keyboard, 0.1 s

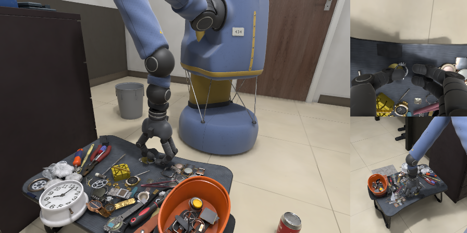R -59 449 608, -5 100 2, 91 5 -41, 14, tips 0 -19 158, 15 17 160, -15 17 160. Camera 717, 1 40 91, 100 -3 0

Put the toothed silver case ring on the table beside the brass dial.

> f2 x1
